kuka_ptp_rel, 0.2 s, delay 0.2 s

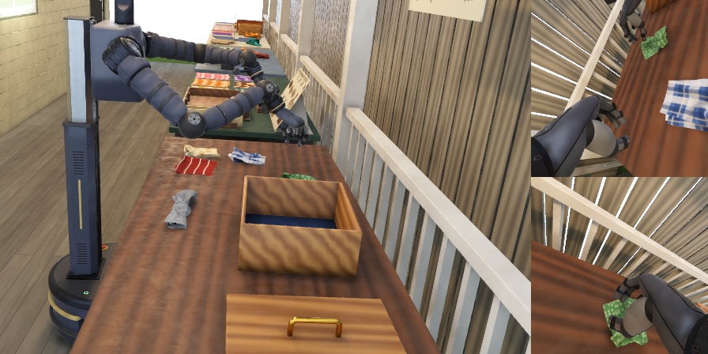R joints 49 23 -36 83 17 -81 49, 688 -201 140, 8 8 -99, 95 -31 5, 31, tips 15 24 124, 24 70 126, 6 70 125, -10 40 66, -22 39 60. L joints 78 39 -79 94 65 -61 11, 616 122 187, 10 13 -99, -73 68 2, 21, tips 15 -29 124, 24 -65 126, 6 -65 125, -10 -40 66, -21 -39 59. Torso joints 695. Base. Camera 325 -2143 686, 13 93 -33, 99 -11 8

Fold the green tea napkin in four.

R: PTP_REL {A1 0.68, A2 -0.44, A3 -0.31, A4 -4.16, A5 -0.07, A6 1.57, A7 -1.36}
R: GRIP(31.0)
L: GRIP(21.1)
